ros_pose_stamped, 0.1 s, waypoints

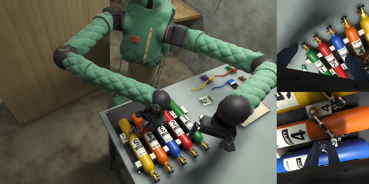R 734 217 56, 0 0 -100, -70 -71 0, 19. L 826 426 222, 0 0 -100, 0 -100 0, 110. Camera 1208 184 832, -65 -8 -76, -26 96 12
right_pose: {position: {x: 0.7336, y: 0.2168, z: 0.0564}, orientation: {x: 0.926, y: -0.378, z: -0.001, w: 0.001}}
right_gripper: {position: 0.0186}
left_pose: {position: {x: 0.8259, y: 0.4258, z: 0.2220}, orientation: {x: -1.000, y: 0.000, z: 0.001, w: 0.000}}
left_gripper: {position: 0.1100}

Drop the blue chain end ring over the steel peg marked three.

right_pose: {position: {x: 0.7341, y: 0.2170, z: 0.0564}, orientation: {x: 0.926, y: -0.378, z: 0.003, w: -0.002}}
right_gripper: {position: 0.0266}
left_pose: {position: {x: 0.8258, y: 0.4261, z: 0.2219}, orientation: {x: -1.000, y: 0.000, z: 0.000, w: 0.001}}
